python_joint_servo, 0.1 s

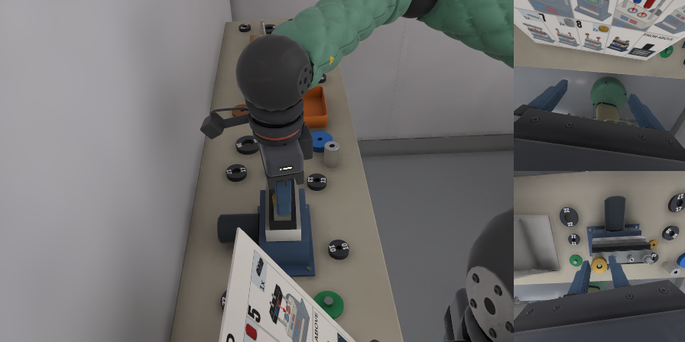R joints 107 33 -89 101 -75 97 -129, 744 -51 160, 0 0 -100, 32 -95 0, 34. L joints 120 60 -89 125 -62 103 -112, 553 264 233, 0 0 -100, 0 -100 0, 110. Torso joints 467. Camera 666 402 633, 18 -72 -67, -98 -17 -8
right.servo_j([1.865, 0.568, -1.557, 1.760, -1.302, 1.690, -2.253])
right.gripper.move(0.034)
left.servo_j([2.091, 1.056, -1.552, 2.178, -1.089, 1.802, -1.960])
left.gripper.move(0.110)
torso.move(0.467)

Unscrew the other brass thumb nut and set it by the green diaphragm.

right.servo_j([1.900, 0.567, -1.601, 1.757, -1.276, 1.662, -1.783])
left.servo_j([2.092, 1.055, -1.551, 2.177, -1.088, 1.803, -1.960])
torso.move(0.466)
